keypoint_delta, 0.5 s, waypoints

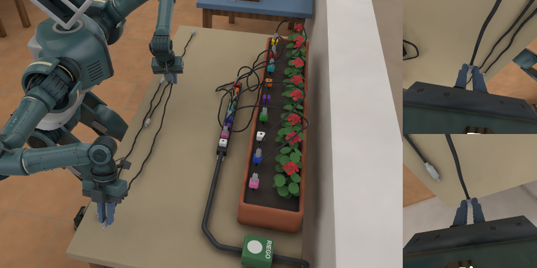R -261 917 599, -5 93 -37, 96 -6 -28, 13. L -114 914 1226, 11 94 31, -99 9 9, 13. Base. Camera 1000, 0 70 71, 100 0 0

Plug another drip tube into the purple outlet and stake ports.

R612393516571514570541510568 L603387549550503385522500401 B500500500
